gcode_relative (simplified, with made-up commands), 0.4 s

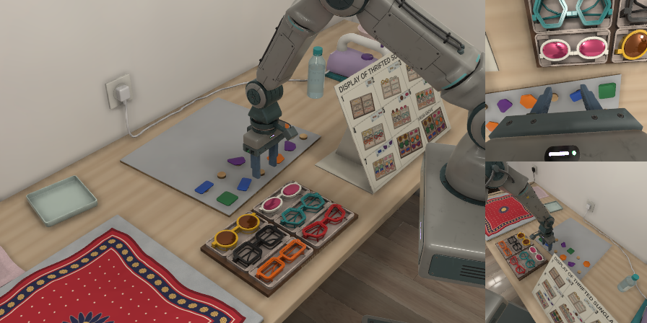R 548 -119 854, -1 0 -100, 44 90 0, 56. Base. Camera 284 1004 1719, 22 -78 -59, -97 -26 -2

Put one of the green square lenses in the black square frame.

G91 G1 X43.5 Y-96.2 Z-9.0 A0.0 B-0.2 C2.1 S55.7
